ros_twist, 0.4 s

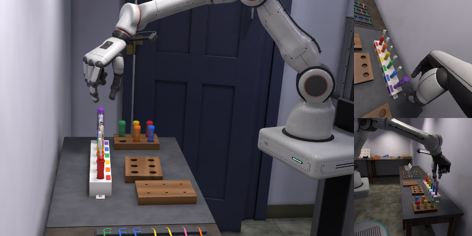R 667 -323 202, 3 0 -100, 92 39 3, 28, tips 22 33 176, 21 101 178, 9 63 101, -14 56 90, -31 57 82. Base. Camera 1148 1167 588, -43 -86 -28, -90 44 6

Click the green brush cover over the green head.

twist: {linear: {x: -0.148, y: -0.133, z: -0.089}, angular: {x: 0.00, y: 0.02, z: 0.00}}
gripper: {position: 0.027}
thumb: {thumb_x: 0.000, thumb_y: 0.000, thumb_z: 0.000}
index: {index_x: 0.000, index_y: 0.000, index_z: 0.000}
middle: {middle_x: 0.000, middle_y: -0.001, middle_z: 0.007}
ring: {ring_x: 0.001, ring_y: 0.001, ring_z: 0.010}
little: {little_x: 0.001, little_y: -0.002, little_z: 0.004}
cmd_vel: {linear: {x: 0.000, y: 0.000}, angular: {z: 0.000}}
